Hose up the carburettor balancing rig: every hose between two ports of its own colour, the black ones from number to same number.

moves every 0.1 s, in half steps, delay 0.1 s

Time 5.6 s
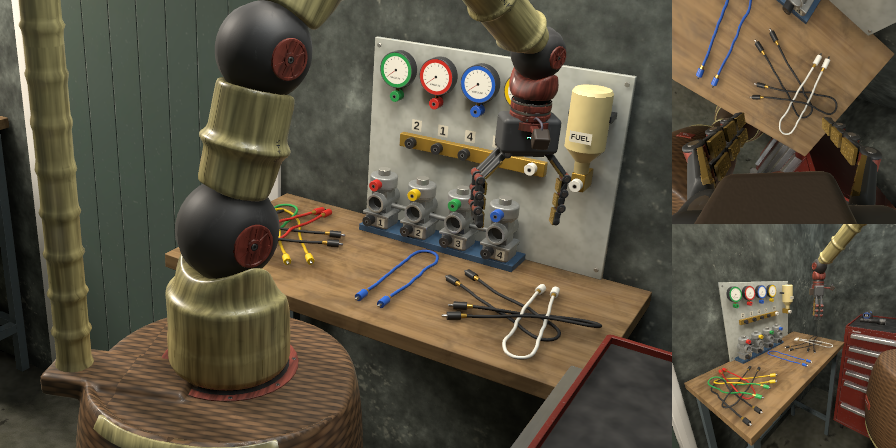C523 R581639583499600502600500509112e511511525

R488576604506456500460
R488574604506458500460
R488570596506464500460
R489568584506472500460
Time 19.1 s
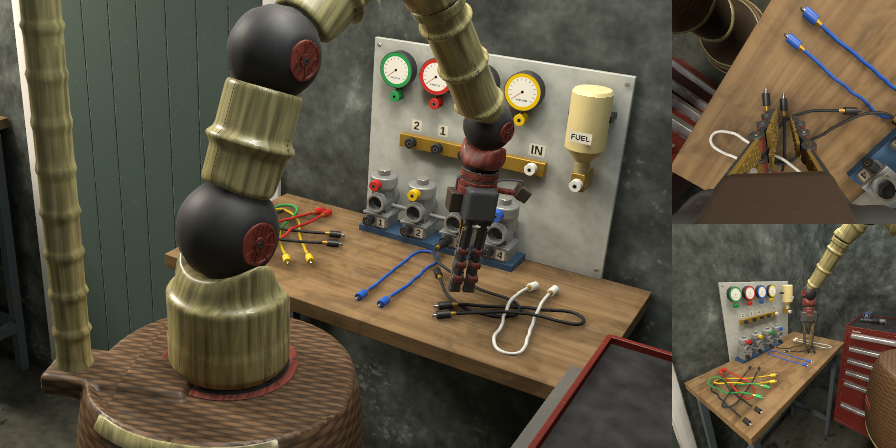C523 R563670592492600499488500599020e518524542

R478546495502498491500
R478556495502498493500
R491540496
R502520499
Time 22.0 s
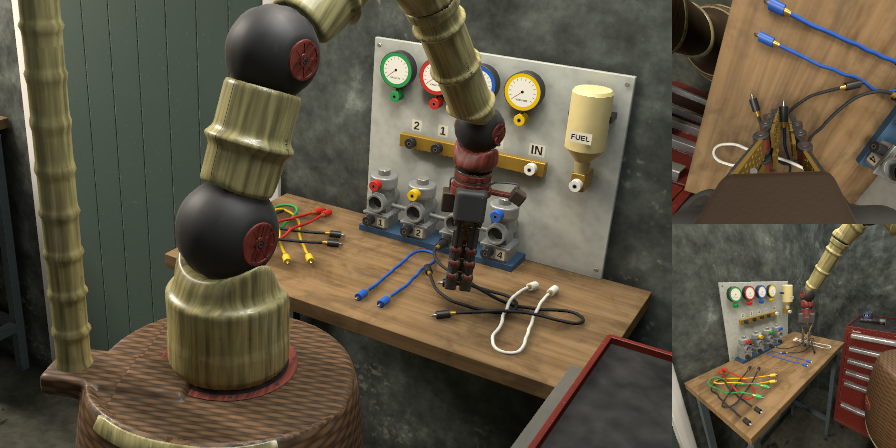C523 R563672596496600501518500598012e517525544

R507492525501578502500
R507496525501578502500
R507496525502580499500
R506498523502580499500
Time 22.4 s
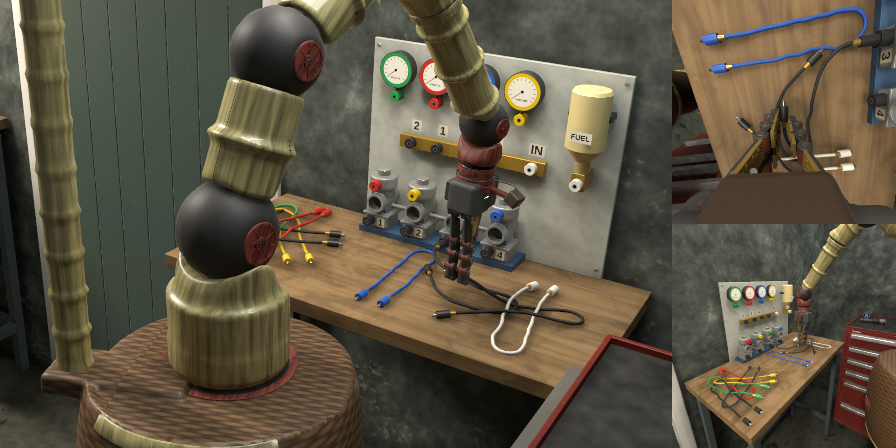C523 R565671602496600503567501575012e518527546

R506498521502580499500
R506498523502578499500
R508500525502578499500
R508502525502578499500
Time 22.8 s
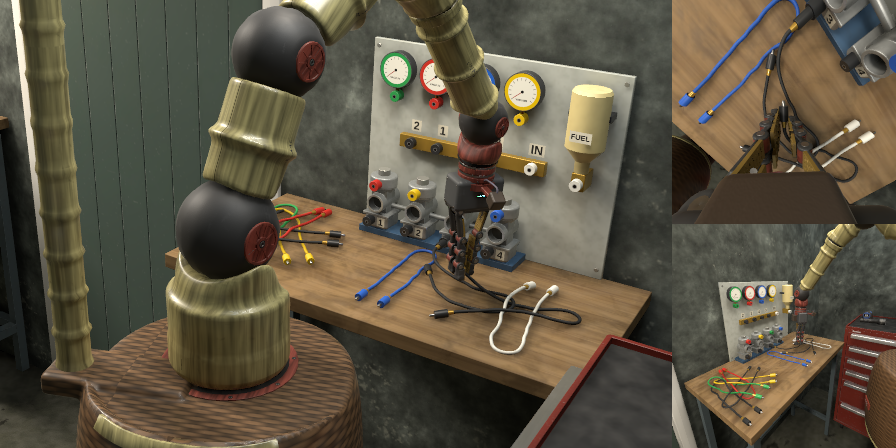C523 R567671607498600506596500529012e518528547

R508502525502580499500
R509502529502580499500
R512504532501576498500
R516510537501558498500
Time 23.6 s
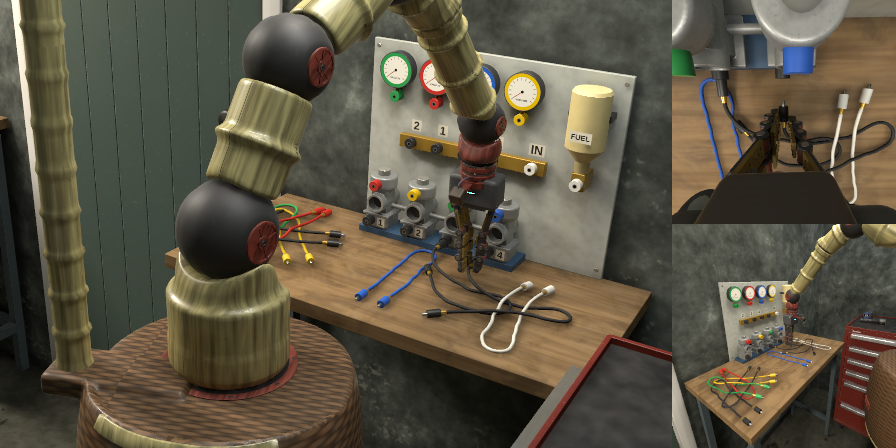C523 R573675620504600506585500447012e521535556

R504496509500500500500
R502494506
R501496504
hold
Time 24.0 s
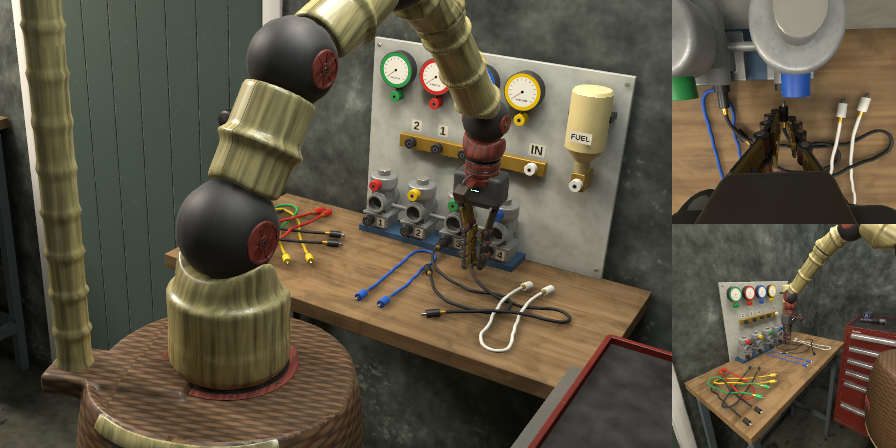C523 R575675623504600507585500447012e522536557

hold
R498496499
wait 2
R499496504
R503494510500502500500
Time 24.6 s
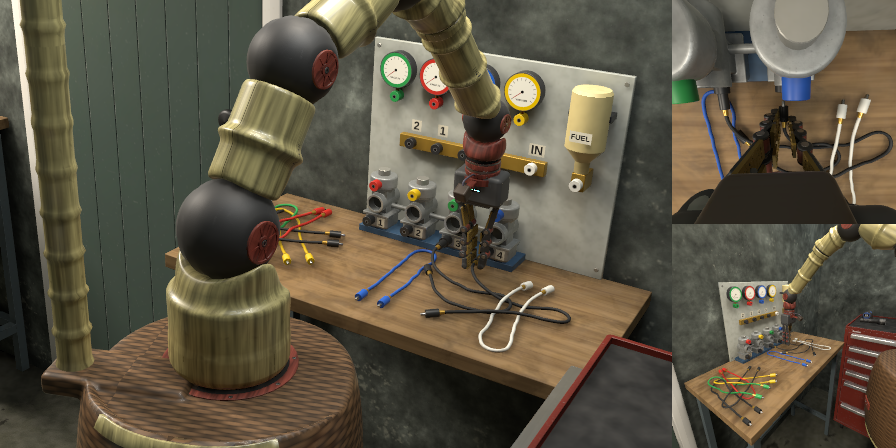C523 R575675623504600507585500447012e522536557

R506494515
R508494514502500499500
R510492516503500497500
R511490518505500497500
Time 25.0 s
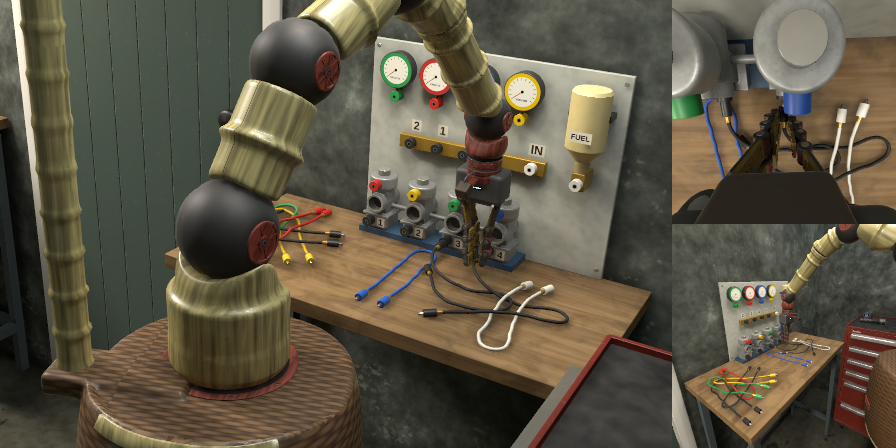C523 R576675626504600507584500447012e523538559

R514488523507500496500
R518486528509500494500
R518484530
R521482532
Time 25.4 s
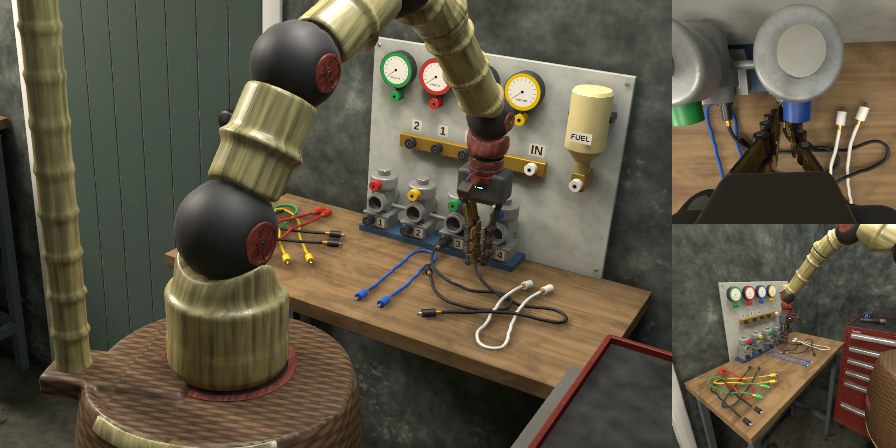C523 R577675627504600507585501447012e523539560

R521482532
R518482528511500493500
hold
hold
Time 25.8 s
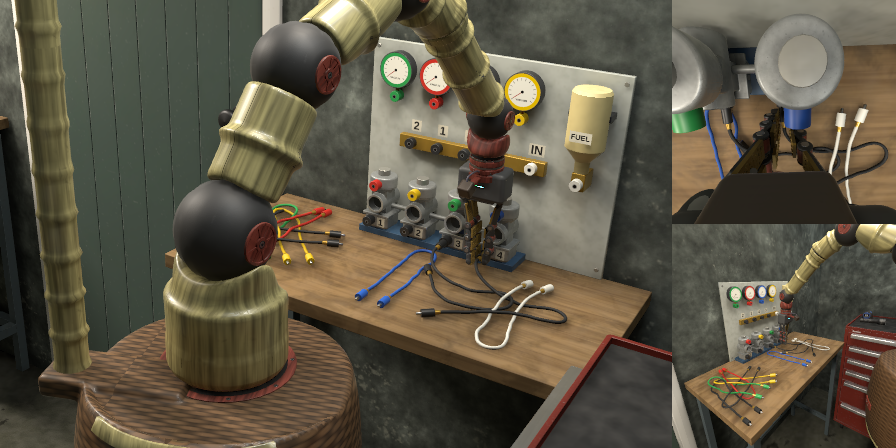C523 R578675628504600507584500446012e524540560

R510486514505500497500
R503492503502500499500
R497494497500500500500
R494496493498500501500
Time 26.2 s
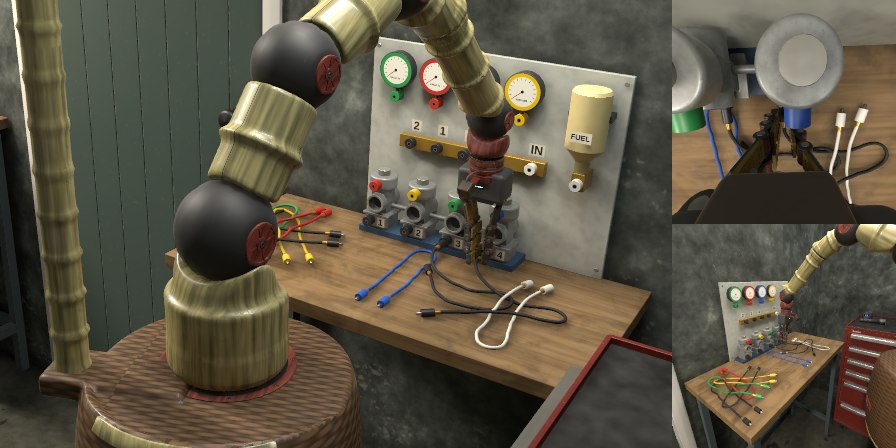C523 R578675628504600507584500446012e524540560

R494496493
hold
R494498493
hold
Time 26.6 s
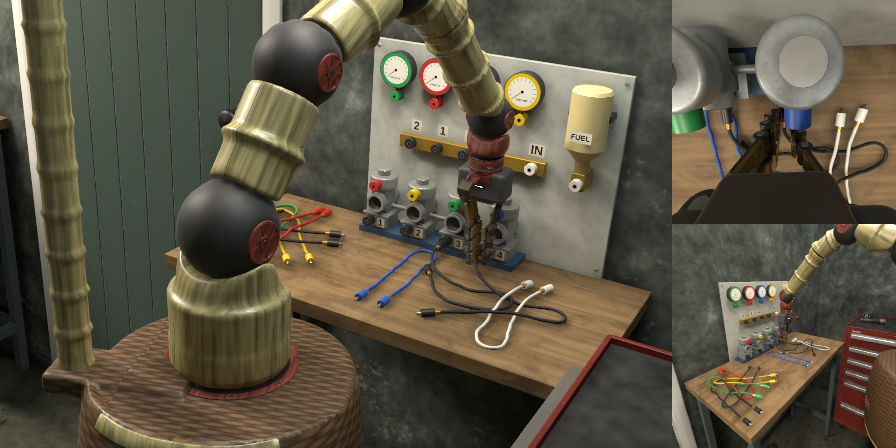C523 R578675628504600506584500446012e523539560

hold
R497494497500500500500
hold
hold
hold
R497494497500500500514
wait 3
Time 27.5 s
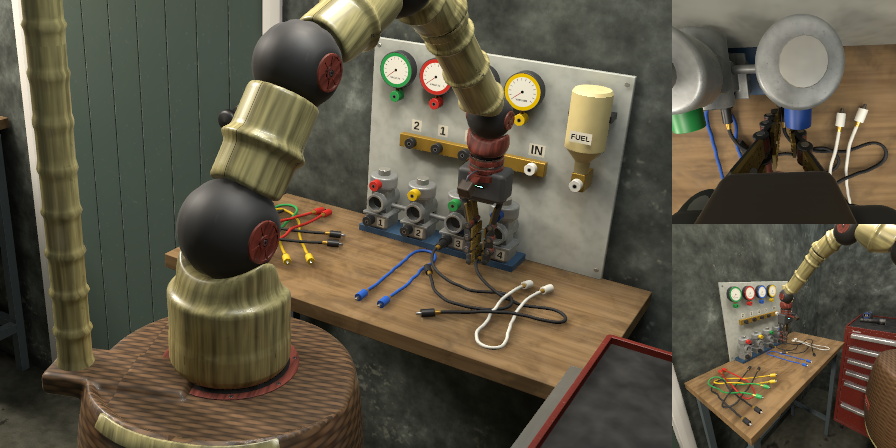C523 R578675628504600506584500446012e523539560

hold
hold
hold
R498498499
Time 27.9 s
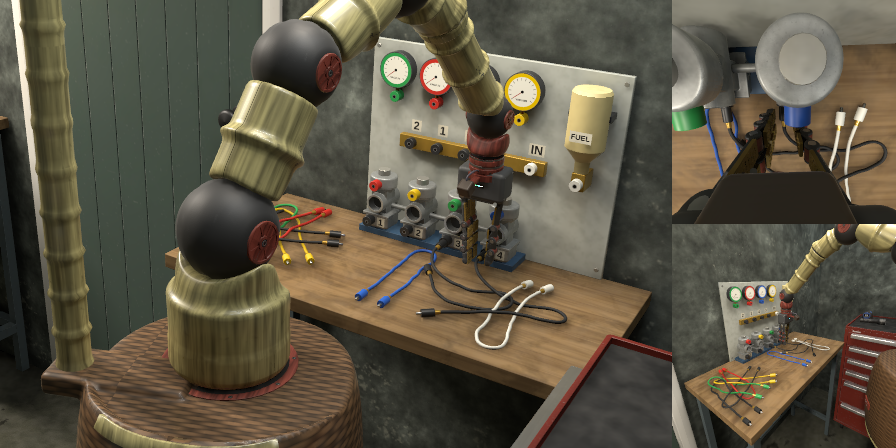C523 R578675628504600506584500446026e523539560

R494490493
R482470480
R469454469501490502500
R458454463501462502500
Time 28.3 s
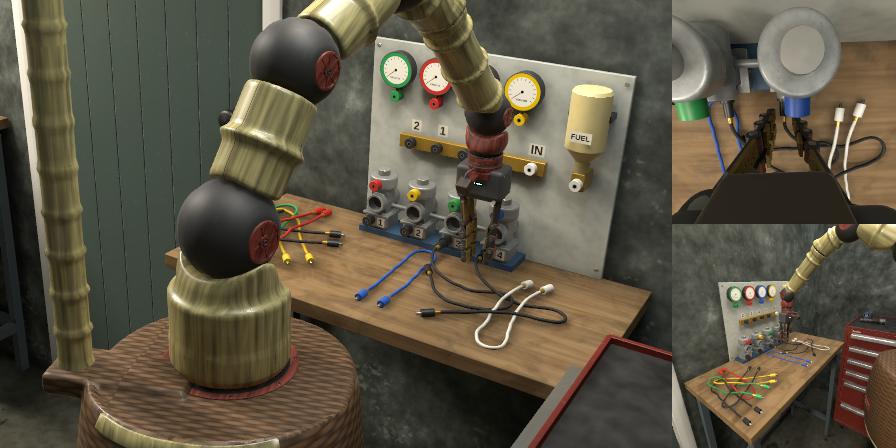C523 R576672626504600506585500447026e522537558

R451466463501436502504
R453480469499424502500
R458486474499420502500
R461492477499420502500
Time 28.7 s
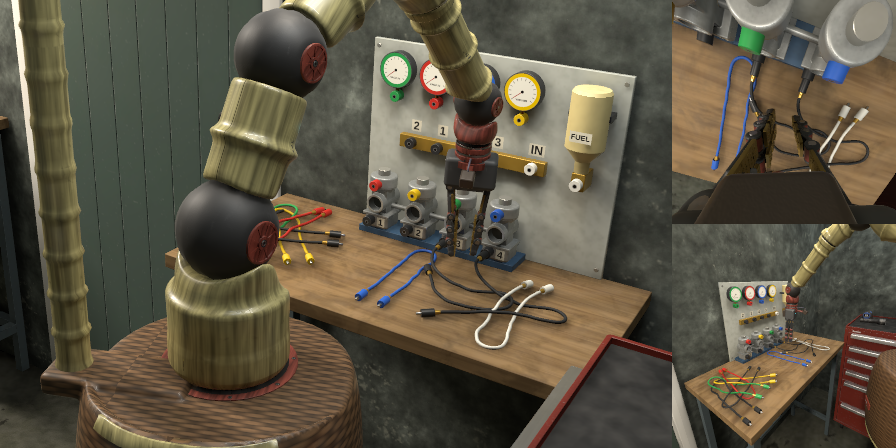C523 R567666619500600507599501487027e517529552

R463492477501420502500
R463492477499418502500
R465490478499418502500
R466492480499420502500
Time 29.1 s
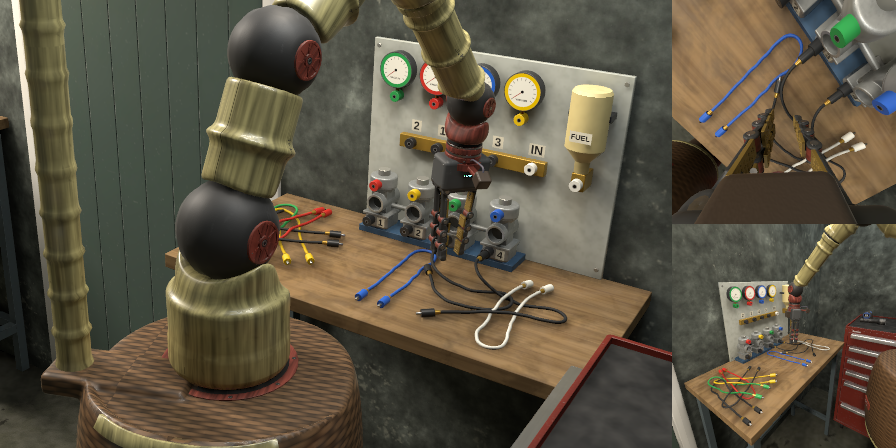C523 R560665615496600505591502542030e514526549

R466494482499420502500
R466494482499418502500
R466494480499418502500
R466494480500420500500
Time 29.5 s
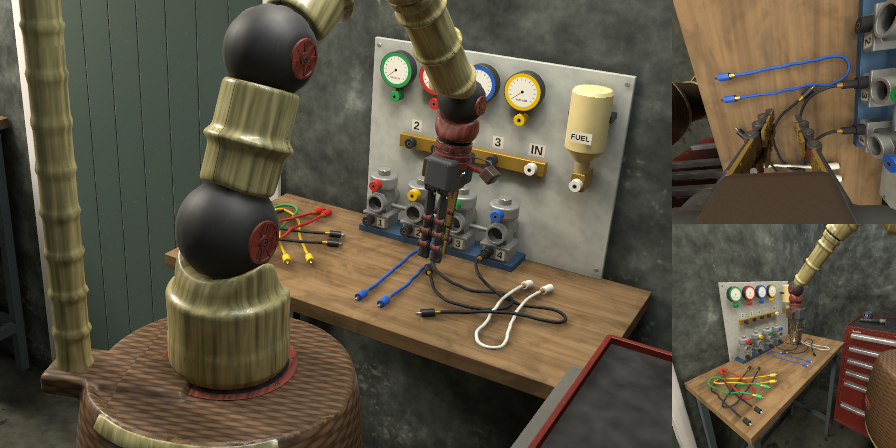C523 R553664612493600501554503584030e512525548

R466492480500420500500
R463492478498420501500
R462492479498420501500
R462494479498420501500
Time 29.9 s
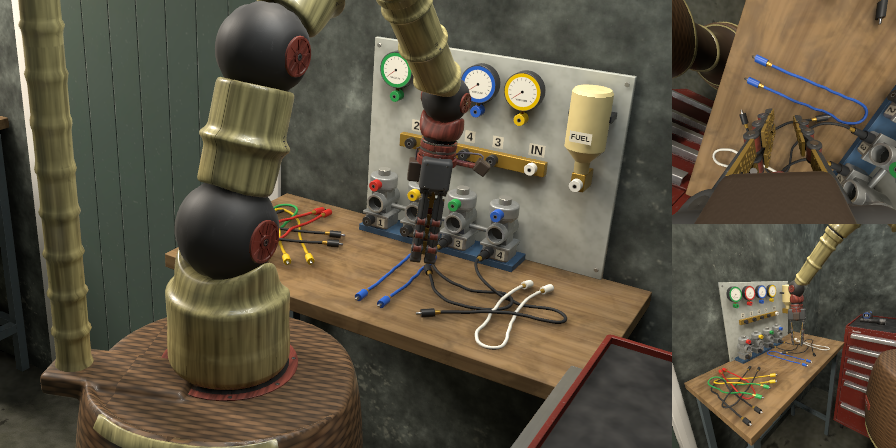C523 R547664608493600496502504600030e508523547

R459494478498420501500
R453500471498418501500
R454504473500426500500
R460516473500442500500
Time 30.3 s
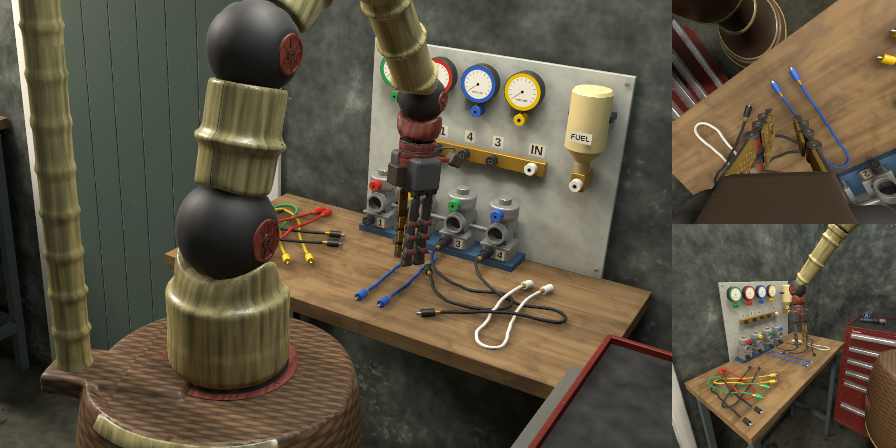C523 R538664603497600492448505585030e502520545

R472524480498464501500
R481528484498482501500
R491522490
R496512493
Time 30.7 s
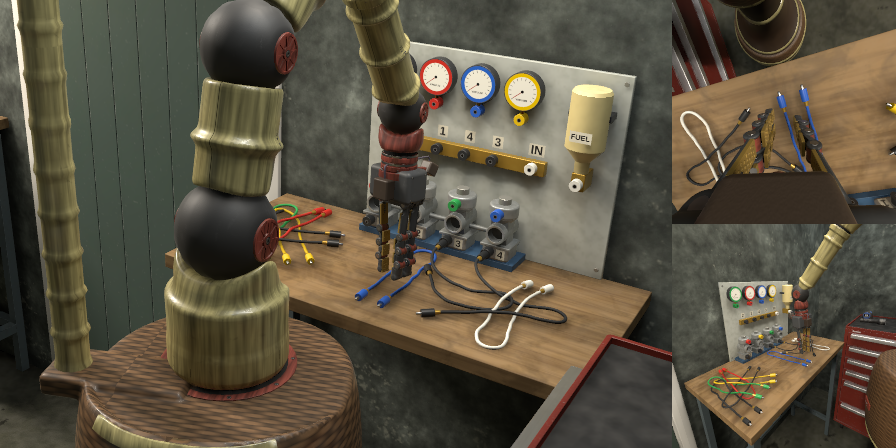C523 R533669600499600491430506571030e500520546

R498504494
R497500497
hold
hold
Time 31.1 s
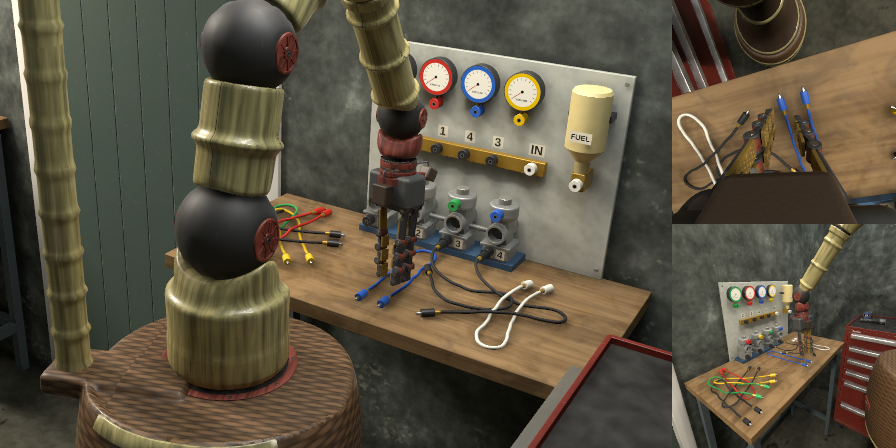C523 R533670599499600491430506571030e500521546

hold
hold
hold
R501498498
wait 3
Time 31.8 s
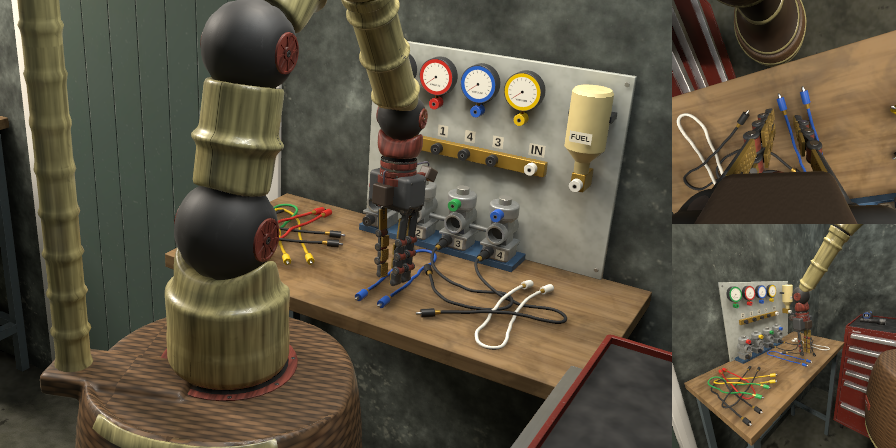C523 R533671599499600491430506571030e500521546

R497514495502500499500
R496532491
R495544489
R498538492
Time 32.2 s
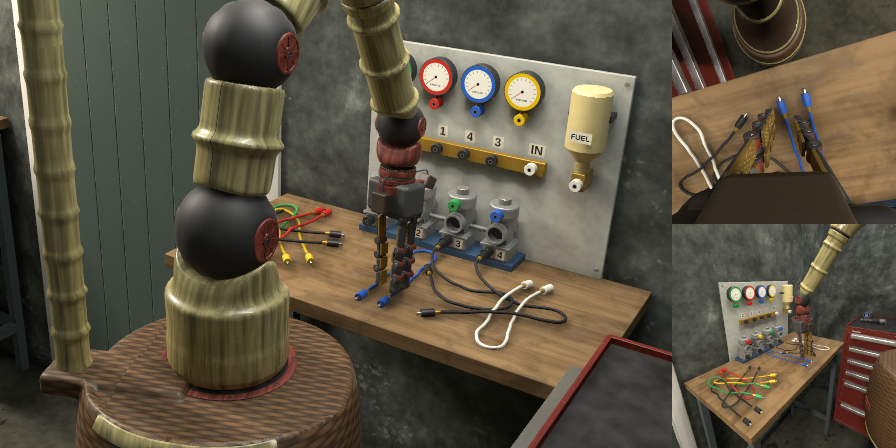C523 R532675598499600492430505571030e501522547

R499526496
R499516496
hold
hold
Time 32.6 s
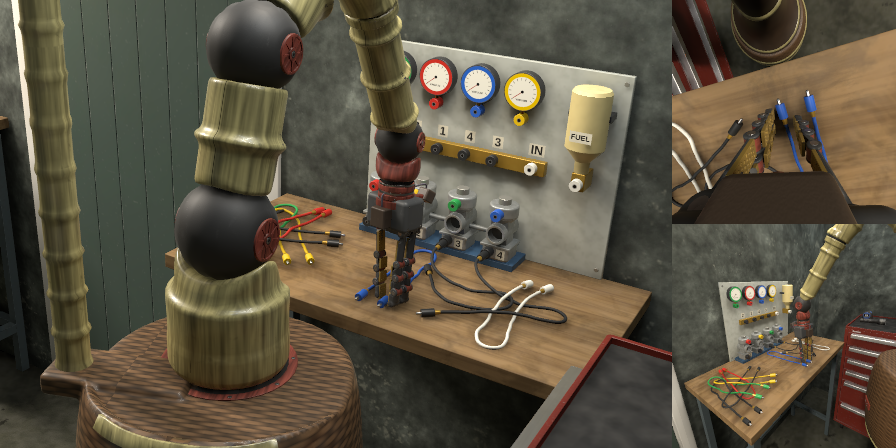C523 R532681598499600492430505571030e503526550

hold
R498498499501500498470
hold
R499498498500500500500
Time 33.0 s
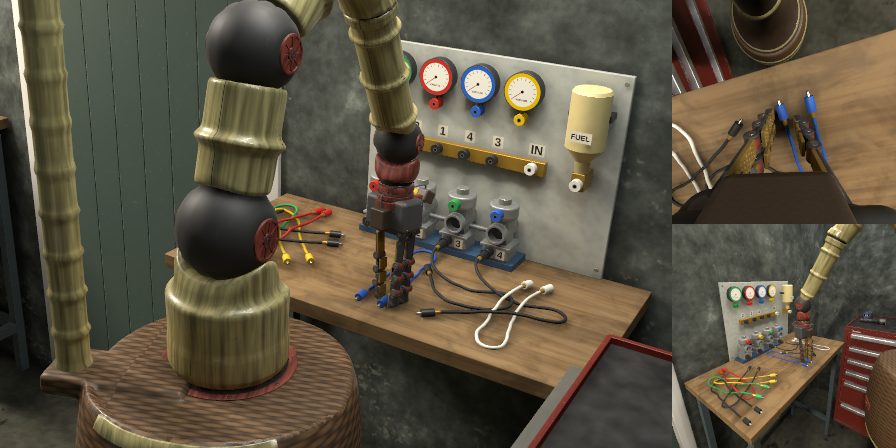C523 R532681598500600493430505571030e503526550

R499498498
hold
hold
hold
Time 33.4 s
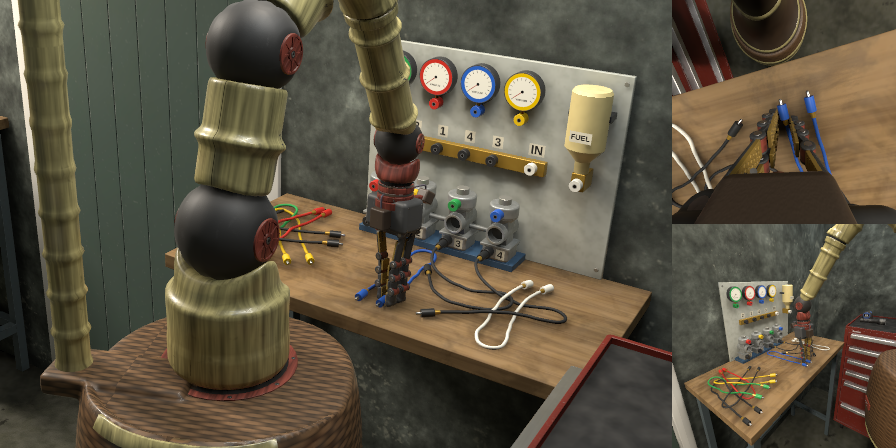C523 R532681598499600492430505571015e503526550

hold
hold
hold
hold
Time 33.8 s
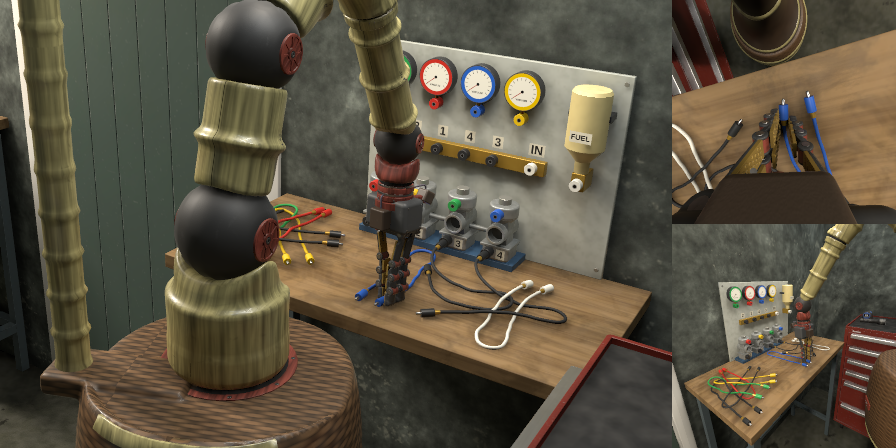C523 R532681597499600492430505571013e503526550

hold
hold
hold
R502474501
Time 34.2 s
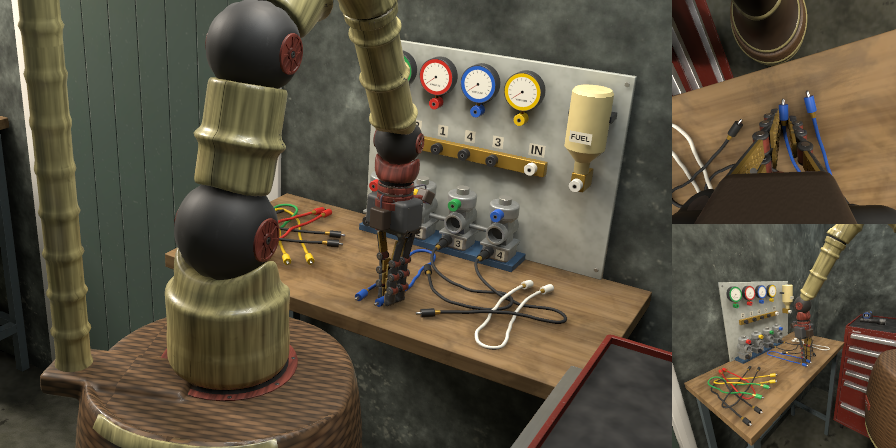C523 R532681598500600492430505571013e503526550

R507450504500504500500
R519436510500530500500
R530442511500558500500
R539454515501576502500
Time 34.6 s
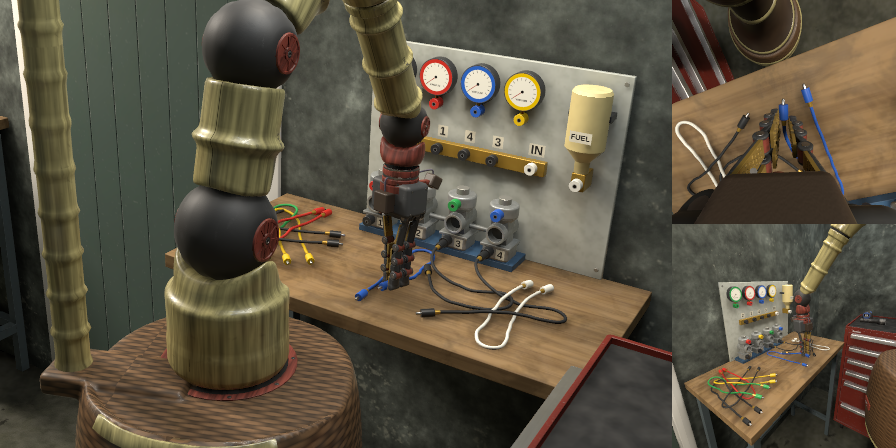C523 R535672599499600493440505580013e502522547

R541466514501580502500
R540474512501582502500
R538476511502582499500
R535480509502580499500
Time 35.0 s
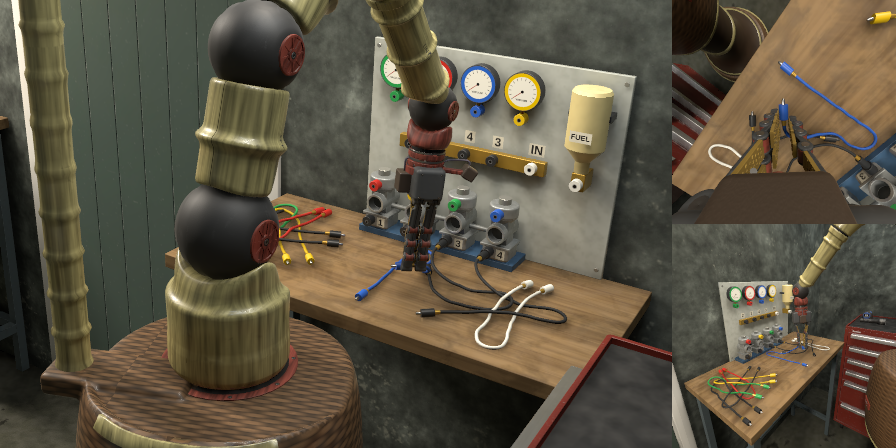C523 R542666602494600495484504599013e505521545

R533482508502580499500
R532482510502580499500
R532482510501580498500
R532482510501580498500
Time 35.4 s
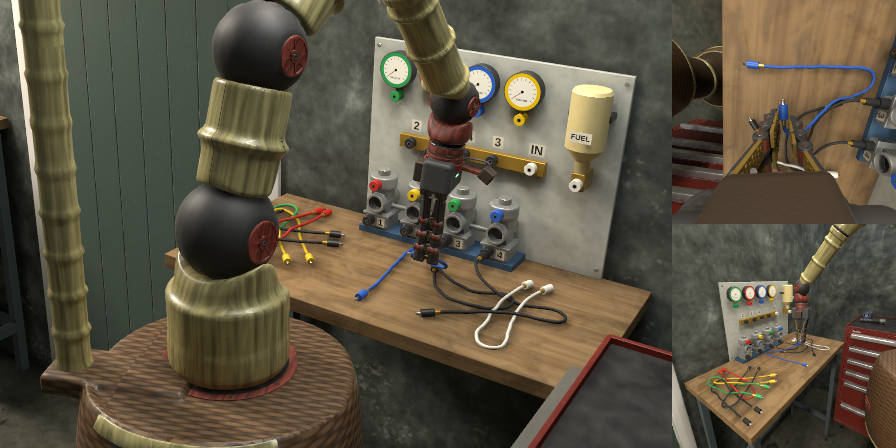C523 R550662604492600501546503589013e508521543

R531482508502582499500
R531480508502582499500
R531480508501582498500
R532480510501580498500
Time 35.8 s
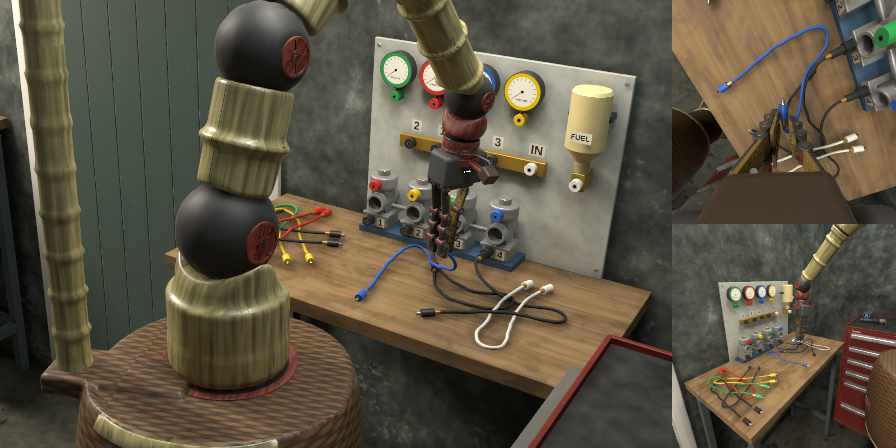C523 R557659606494600506586502551013e510521542

R532480512501580498500
R535480516501582498500
R537482517499582498500
R541482522499582498500
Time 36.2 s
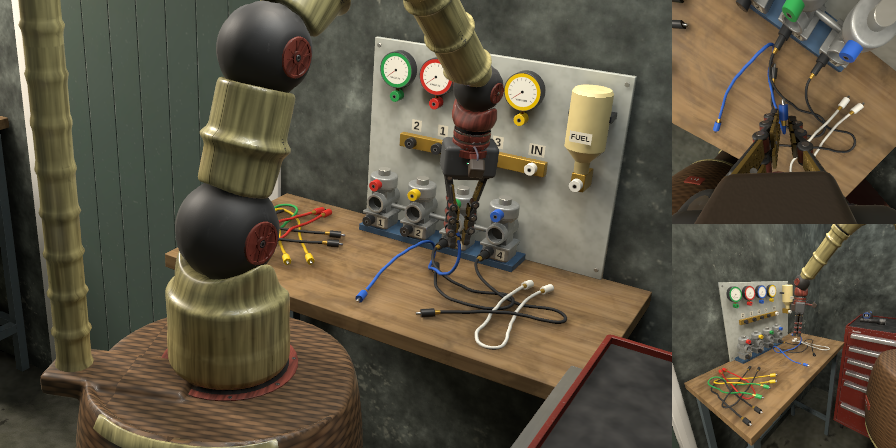C523 R564656609500600509600501496013e511520541

R544484528501578498500
R542488537501560498500
R537494540499538498500
R528496536499518498500
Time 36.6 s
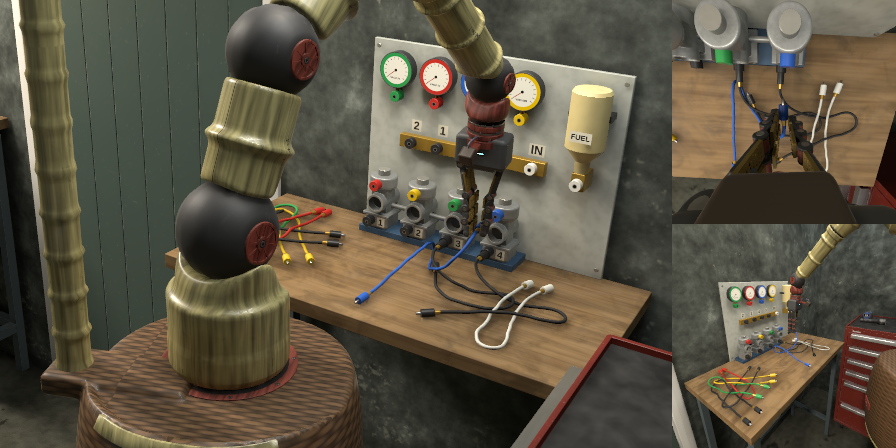C523 R573654616504600508587501451013e514523544

R518496528
R508496516
R504494509
R503496503
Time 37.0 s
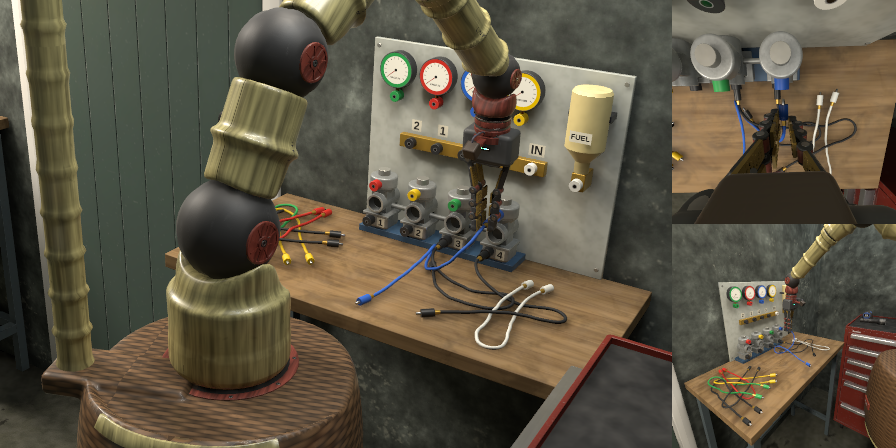C523 R577654621505600507585500447013e517526549

R502496501
hold
R498496501
hold
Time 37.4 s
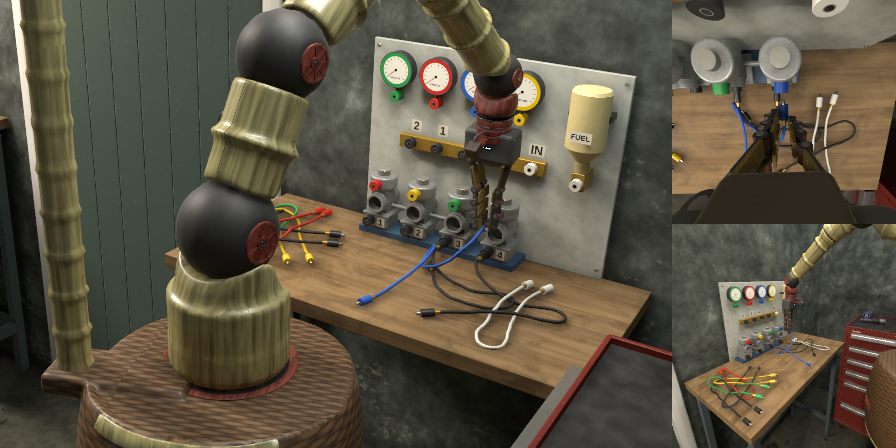C523 R578654622505600508585500447013e517527549

hold
hold
hold
hold
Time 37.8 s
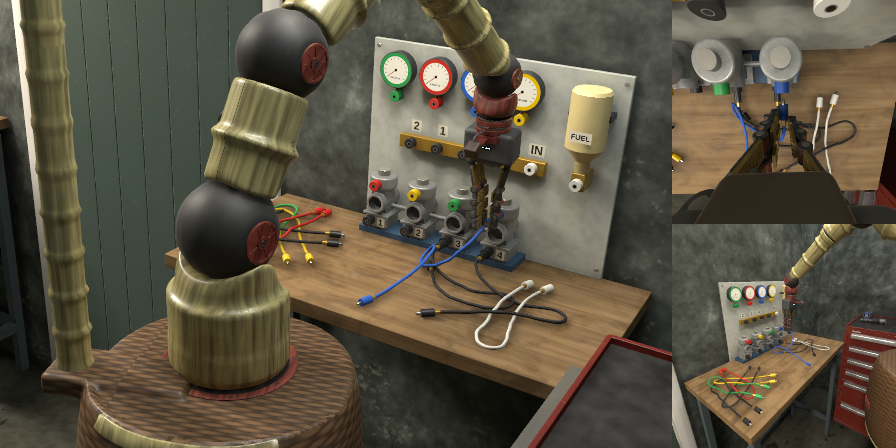C523 R578654622505600508585500447013e517527549

hold
hold
hold
hold
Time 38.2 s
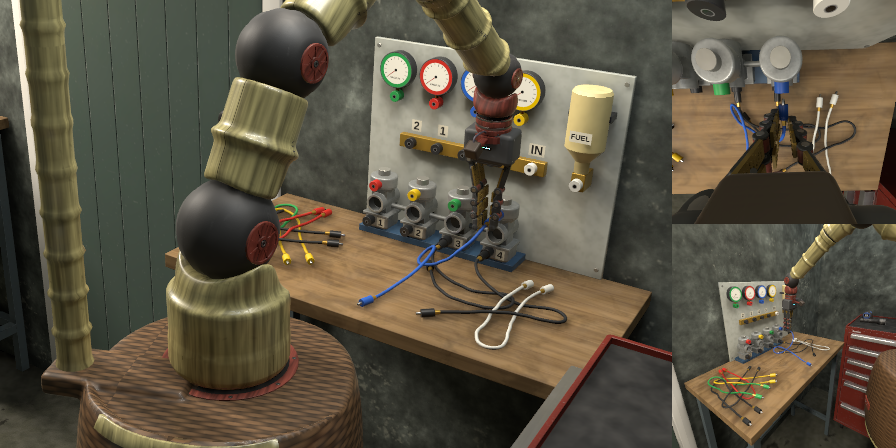C523 R578654622505600508585500447013e517527549

hold
hold
hold
hold
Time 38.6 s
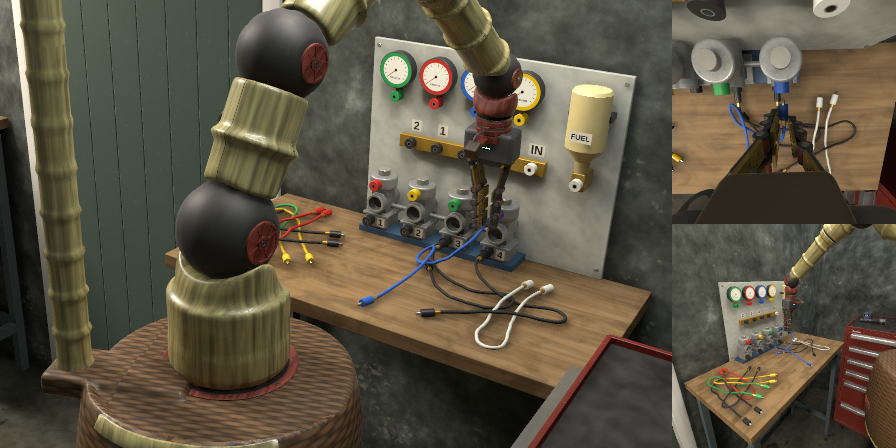C523 R578654622505600508585500447013e517527549

hold
hold
hold
hold
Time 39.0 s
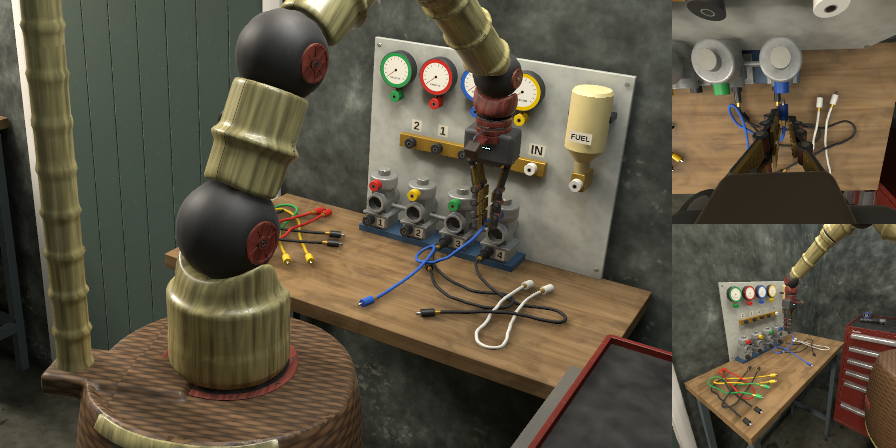C523 R578654622505600508585500447013e517527549

hold
hold
hold
hold
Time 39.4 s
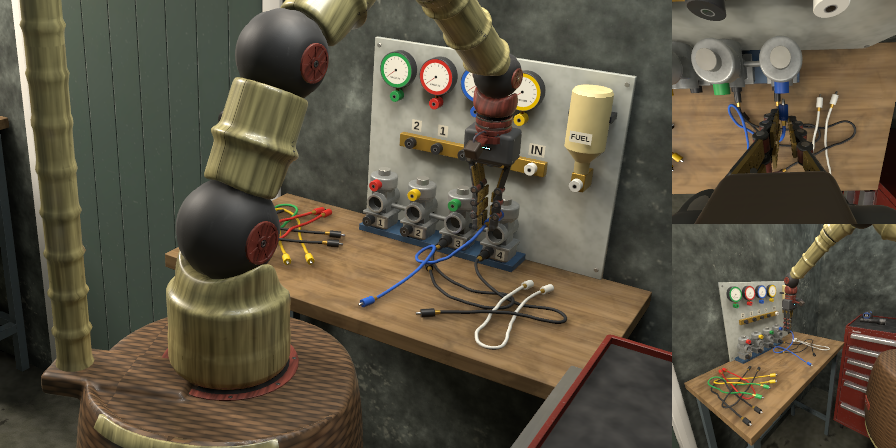C523 R578654622505600508585500447013e517527549

hold
hold
hold
hold
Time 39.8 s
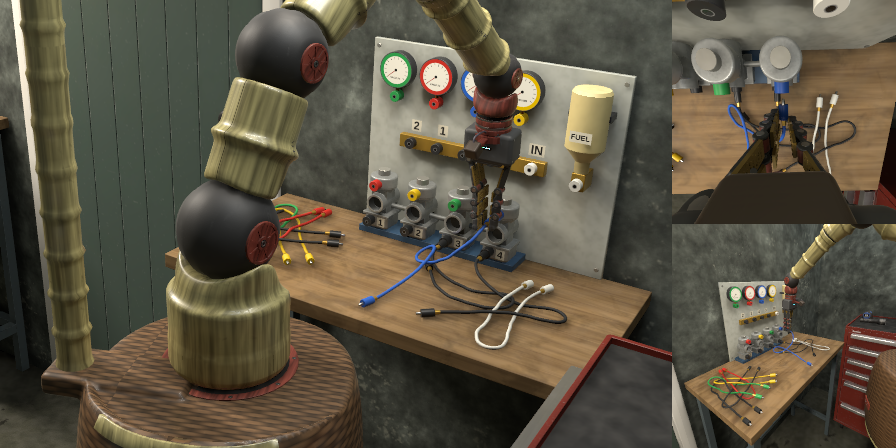C523 R578654622505600508585500447013e517527549

hold
hold
hold
hold
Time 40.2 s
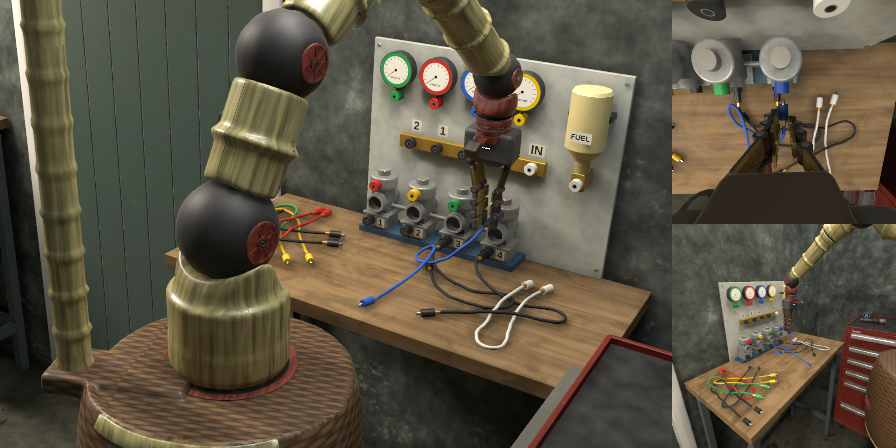C523 R578654622505600508585500447013e517527549

hold
R499496502499500502500
R500496506497500503500
R503496512
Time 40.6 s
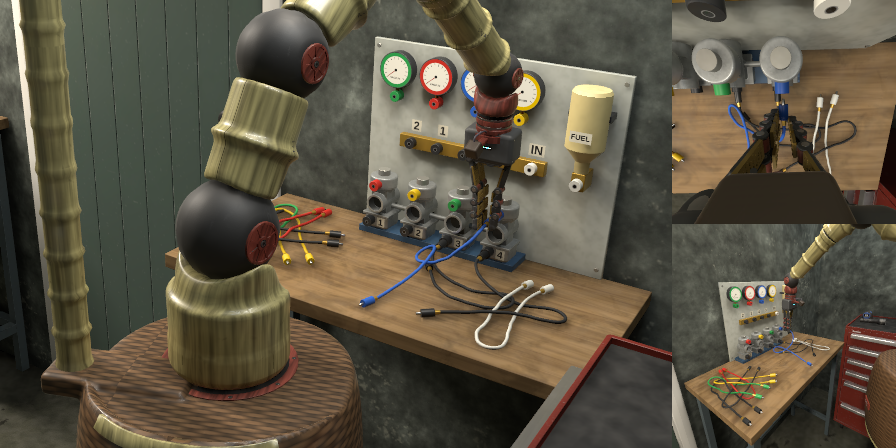C523 R578654622504600507585500447013e518527550

R505496513
R508494514501500498500
R511490518503500497500
R514488523507500496500
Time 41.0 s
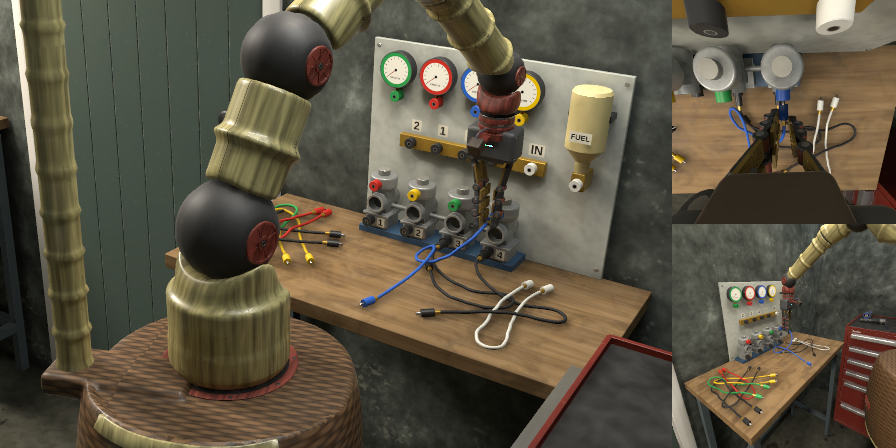C523 R579654624503600505585500447013e519529552

R517488527
R520488530509500494500
R521486532
R521486532
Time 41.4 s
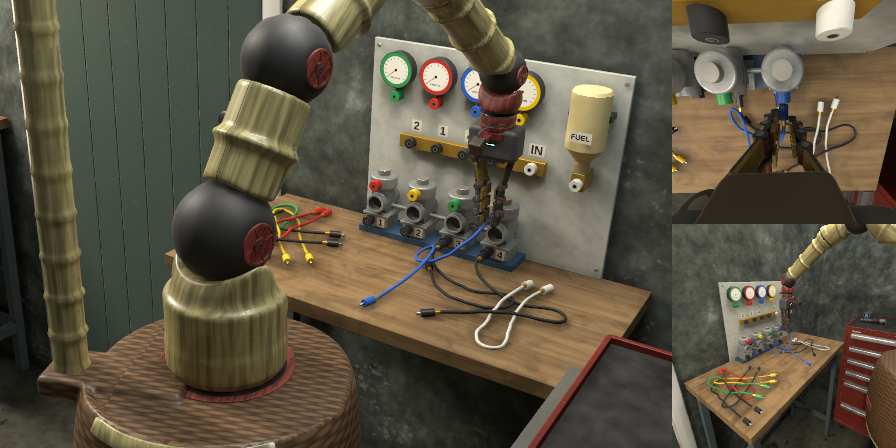C523 R580654626503600506585500447013e520531554

hold
R517486525511500493500
hold
hold
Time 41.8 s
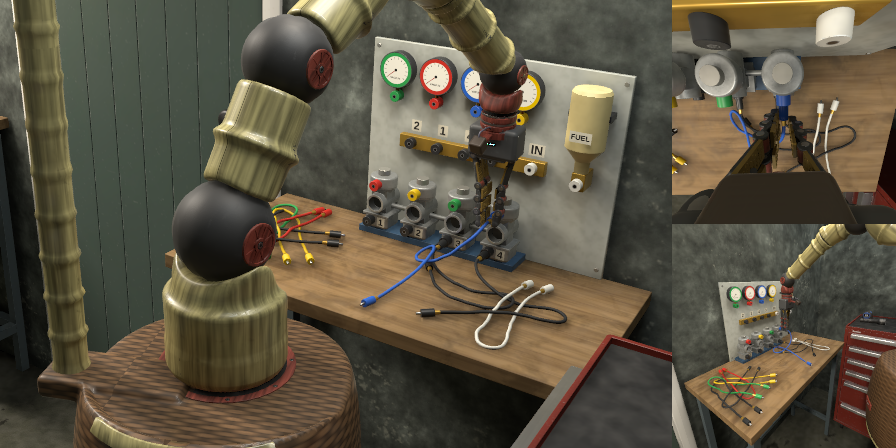C523 R580654626503600506585500447013e521532554

R510490514505500497500
R503494503501500498500
R499496496499500498500
R496498491500502500500
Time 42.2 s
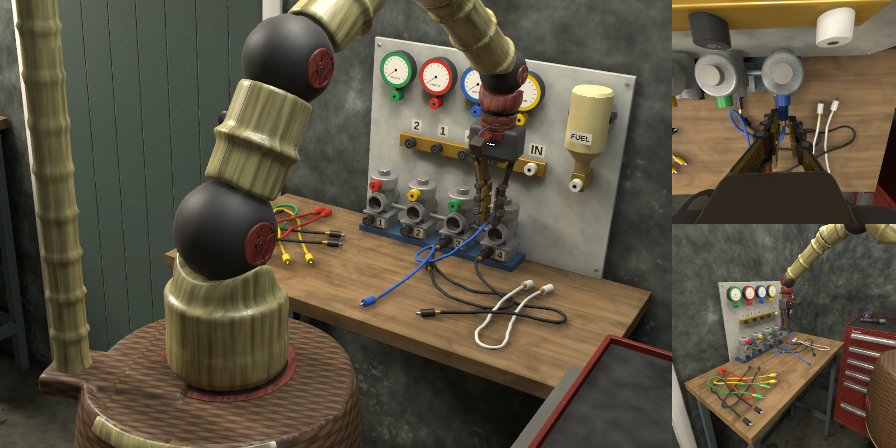C523 R580654626503600505585500447013e520531554

R494498491
hold
R494498491498500501500
hold
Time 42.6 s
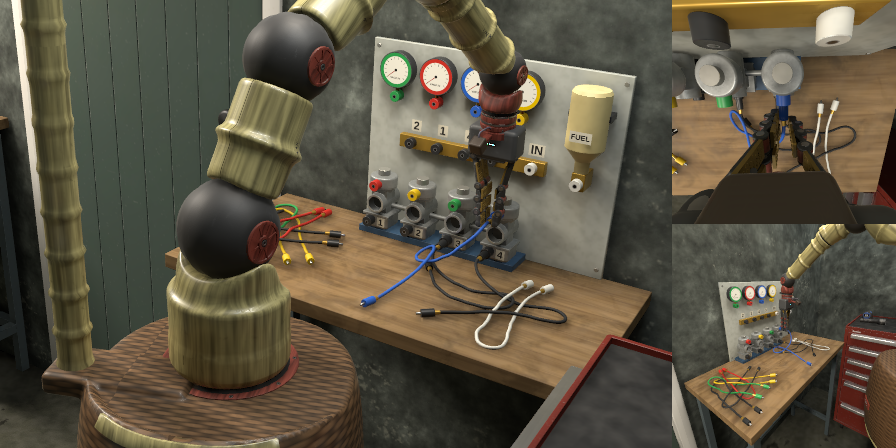C523 R580654626503600506585500447013e520530553

hold
R497494497500500500500
hold
hold
hold
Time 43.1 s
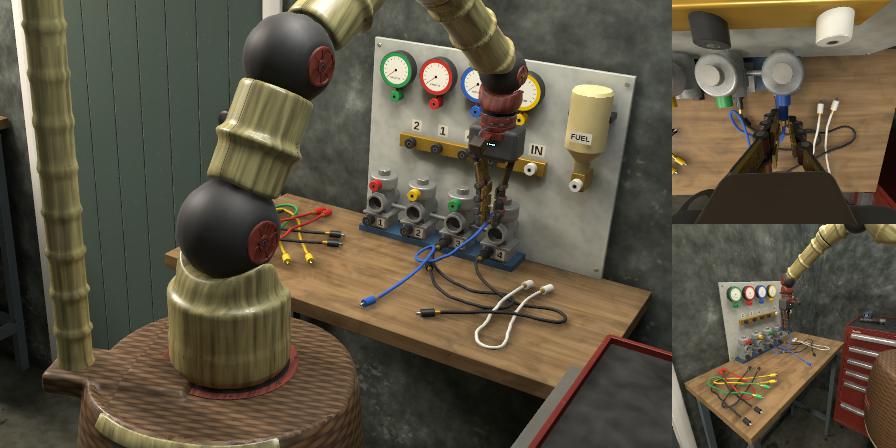C523 R580654626503600505585500447013e519530553

R497494495500500500513
hold
hold
hold
R497496497
